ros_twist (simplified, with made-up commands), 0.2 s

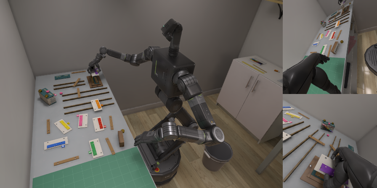R 430 -535 928, 0 20 -98, 100 -1 0, 33, tips 15 14 112, 16 80 113, 6 44 65, -10 42 58, -21 41 52. L 327 380 965, 0 0 -100, -65 76 0, 96, tips 15 12 123, 21 -106 124, 4 -106 125, -13 -107 122, -28 -104 102. Base. Camera 661 931 1811, -35 -71 -61, -92 40 6

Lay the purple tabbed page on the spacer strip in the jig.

right_twist: {linear: {x: -0.001, y: -0.003, z: -0.026}, angular: {x: 0.00, y: 0.00, z: 0.00}}
right_gripper: {position: 0.018}
right_thumb: {thumb_x: 0.000, thumb_y: 0.000, thumb_z: 0.000}
right_index: {index_x: 0.000, index_y: 0.000, index_z: 0.000}
right_middle: {middle_x: 0.000, middle_y: 0.000, middle_z: 0.000}
right_ring: {ring_x: 0.000, ring_y: 0.000, ring_z: 0.000}
right_little: {little_x: 0.000, little_y: 0.000, little_z: 0.000}
left_twist: {linear: {x: 0.000, y: 0.000, z: 0.000}, angular: {x: 0.00, y: 0.00, z: 0.00}}
left_gripper: {position: 0.096}
left_thumb: {thumb_x: 0.000, thumb_y: 0.000, thumb_z: 0.000}
left_index: {index_x: 0.000, index_y: 0.000, index_z: 0.000}
left_middle: {middle_x: 0.000, middle_y: 0.000, middle_z: 0.000}
left_ring: {ring_x: 0.000, ring_y: 0.000, ring_z: 0.000}
left_little: {little_x: 0.000, little_y: 0.000, little_z: 0.000}
cmd_vel: {linear: {x: 0.000, y: 0.000}, angular: {z: 0.00}}
